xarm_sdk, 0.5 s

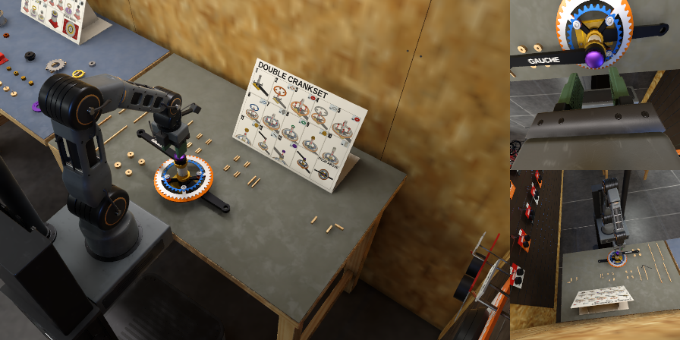R 361 27 202, 0 0 -100, 5 -100 0, 44. Base. Camera -278 -723 1273, 51 36 -78, 58 -82 0
arm.set_servo_cartesian([360.8, 26.9, 201.7, 179.9, -0.2, 3.0])
arm.set_gripper_position(398)
base.move(0.0, 0.0, 0.0)

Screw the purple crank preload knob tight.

arm.set_servo_cartesian([305.7, 29.7, 249.8, 179.9, -0.1, 3.1])
